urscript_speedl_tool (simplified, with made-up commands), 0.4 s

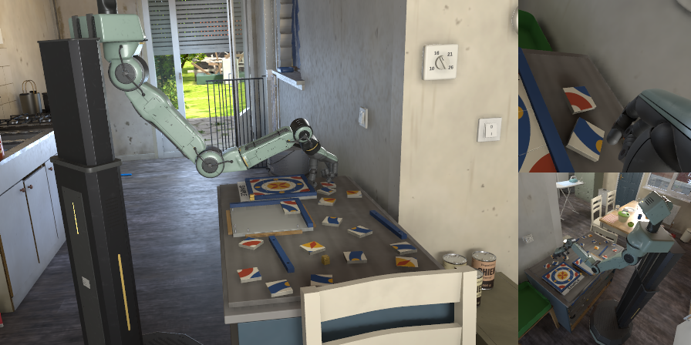R 217 549 1727, -1 100 -1, 78 1 62, 37, tips 20 17 137, 20 95 138, 8 52 89, -13 48 80. Base. Camera 617, -1 27 96, 100 5 0

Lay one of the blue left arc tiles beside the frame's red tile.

speedl(in_tool([0.032, 0.111, 0.036, 0.00, 0.01, -0.29]), a=5)
rq_move(172)
set_thumb([0.000, 0.000, 0.000])
set_index([0.000, 0.000, 0.000])
set_middle([0.000, 0.000, 0.000])
set_ring([0.000, 0.000, 0.000])
set_base([0.000, 0.000, 0.000])
